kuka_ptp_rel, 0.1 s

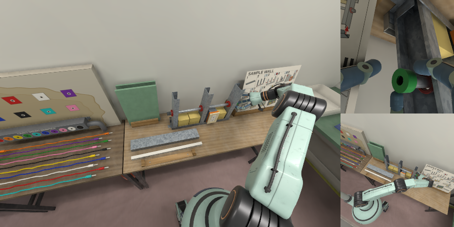R joints 51 66 50 -130 -77 9, 542 -399 151, 48 52 -71, -32 85 42, 46, tips 0 -31 146, 27 16 146, -27 15 146. Torso joints 311. Base. Head -12 50. Camera 45 194 759, 63 -13 -77, -21 -98 0

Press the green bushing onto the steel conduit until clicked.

PTP_REL {A1 0.06, A2 -0.11, A3 0.14, A4 -0.01, A5 -0.02, A6 -0.06}
GRIP(48.2)
